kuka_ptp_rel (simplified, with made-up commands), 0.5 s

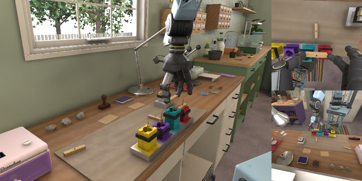R joints -22 29 -27 115 21 40 46, 650 2 142, 0 1 -100, 43 -90 0, 68, tips 0 -47 174, 30 99 174, 0 44 175, -30 99 174. Torso joints 471. Camera 32 463 415, 86 -40 -32, -42 -91 1

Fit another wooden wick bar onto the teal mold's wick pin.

PTP_REL {A1 -3.66, A2 -3.71, A3 -0.34, A4 5.31, A5 -1.52, A6 -2.12, A7 2.48}
GRIP(52.6)
